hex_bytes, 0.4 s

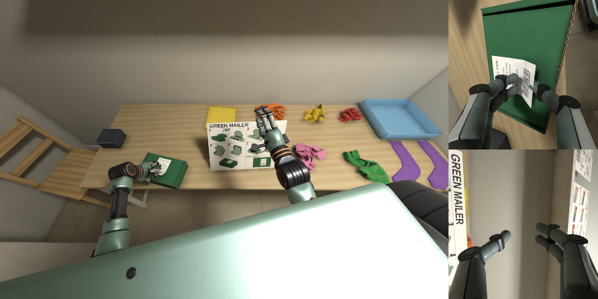R 129 407 393, -30 -3 95, -9 -99 -6, 39, tips 0 -29 145, 12 28 146, -12 27 146. L -366 757 331, 11 90 42, -22 43 -87, 17, tips 0 19 145, 12 -16 147, -12 -15 147. Base. Camera 858, 0 85 53, 100 0 0

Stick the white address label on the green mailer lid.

7FE7FD805800800800AFC8008008008008008008008008007FC7BB85F2577EA7EBB9480088480180079D80780079F807800800800
